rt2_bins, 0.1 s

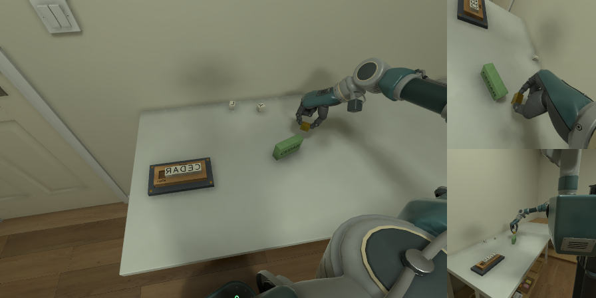R 408 -520 94, -1 -1 -100, 85 52 -2, 12, tips 15 27 124, 15 64 125, 6 44 68, -9 40 60, -21 39 54. Base. Head -29 52. Camera 117 -43 575, 54 -30 -79, -49 -87 0

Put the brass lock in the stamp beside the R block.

0 132 151 129 128 128 118 255 128 128 128 128 128 128 128 128 127 128 128 128 128 128 127 128 128 128 128 128
